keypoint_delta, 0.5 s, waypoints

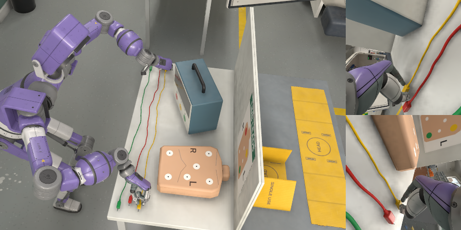R -74 1332 636, -7 79 -61, 99 0 -11, 0, tips 13 37 121, 16 59 123, 6 43 73, -10 40 64. L 23 1337 1465, 7 79 61, -99 0 12, 10, tips 15 -29 124, 15 -65 125, 6 -44 74, -10 -40 66. Base. Camera 1353, 4 77 64, 100 -5 0

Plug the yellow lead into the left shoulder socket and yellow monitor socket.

R499505500489500501509501499t502494504i499506502m500500502r500500502 L500500500505501499496501500t500498500i500502500m500500500r500500500 B500500500
